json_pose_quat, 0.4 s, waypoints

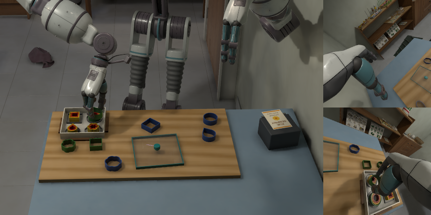R 634 -54 883, 0 1 -100, 97 -24 0, 24, tips 22 27 153, 23 88 155, 9 55 82. L 714 441 1279, 0 0 -100, -100 0 0, 119, tips 21 13 152, 30 -130 154, 6 -130 154. Base. Camera 2160 613 2077, -79 -21 -58, -27 96 1
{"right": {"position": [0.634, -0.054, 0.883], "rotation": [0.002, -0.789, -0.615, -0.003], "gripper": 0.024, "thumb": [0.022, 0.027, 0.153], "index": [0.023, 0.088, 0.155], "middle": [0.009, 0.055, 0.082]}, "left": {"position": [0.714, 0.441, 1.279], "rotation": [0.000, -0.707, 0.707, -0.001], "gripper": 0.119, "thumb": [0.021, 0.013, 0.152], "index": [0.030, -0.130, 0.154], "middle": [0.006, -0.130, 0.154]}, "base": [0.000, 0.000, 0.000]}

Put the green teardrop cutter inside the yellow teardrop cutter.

{"right": {"position": [0.682, -0.125, 0.883], "rotation": [-0.003, -0.887, -0.461, -0.006], "gripper": 0.009, "thumb": [0.022, 0.033, 0.152], "index": [0.023, 0.082, 0.154]}}
